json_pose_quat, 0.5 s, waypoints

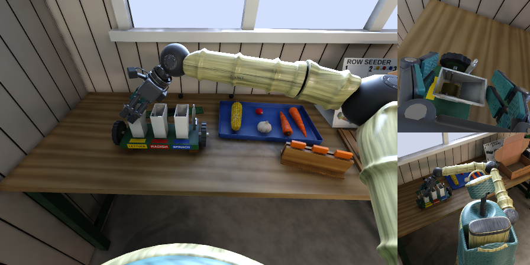R 506 431 153, -25 66 -71, 94 34 0, 89. Base. Camera 128 31 495, 69 28 -67, 38 -93 0
{"arm": {"position": [0.506, 0.431, 0.153], "rotation": [0.315, -0.529, -0.757, -0.219], "gripper": 0.089}, "base": [0.000, 0.000, 0.000]}

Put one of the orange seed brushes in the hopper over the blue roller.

{"arm": {"position": [0.513, 0.415, 0.182], "rotation": [0.315, -0.526, -0.759, -0.217]}, "base": [0.000, 0.000, 0.001]}
